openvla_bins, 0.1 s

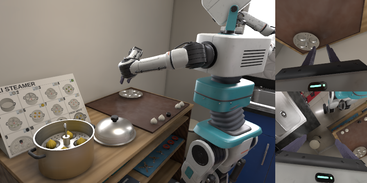R 601 -263 1323, -5 94 33, -98 2 -21, 128. L -90 -71 1394, -32 66 67, -83 15 -54, 46. Base. Camera 558, 5 -94 -33

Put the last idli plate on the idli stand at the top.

128 128 128 128 128 128 255 135 130 150 131 130 129 91 128 128 128
